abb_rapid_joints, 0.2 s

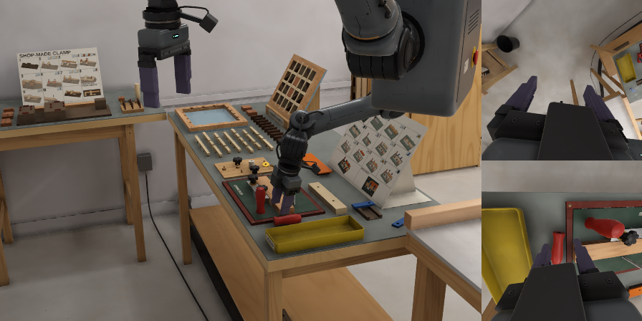R joints 21 31 -49 89 -56 -61 48, 435 -182 71, 23 -6 -97, 79 -58 22, 47. L joints 0 135 4 111 -74 43 119, 371 466 593, 0 0 -100, 0 -100 0, 94. Torso joints 743. Base. Camera -260 1364 883, 44 -82 -36, -89 -46 -2
T_ROB_R: MoveAbsJ [20.9,30.9,-48.8,89.4,-56.0,-61.2,47.7], vmax, fine, tool0;
T_ROB_R: g_MoveTo 47.0;
T_ROB_L: MoveAbsJ [0.2,134.8,4.0,111.0,-73.9,42.6,119.0], vmax, fine, tool0;
T_ROB_L: g_MoveTo 94.0;
Set_torso [742.8];
Set_base [0.0,0.0,0.0];

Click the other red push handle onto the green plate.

T_ROB_R: MoveAbsJ [15.6,37.5,-48.8,96.0,-45.3,-55.0,47.7], vmax, fine, tool0;
T_ROB_L: MoveAbsJ [0.2,134.9,4.0,111.1,-73.9,42.6,119.0], vmax, fine, tool0;
Set_base [0.1,-0.1,0.0];
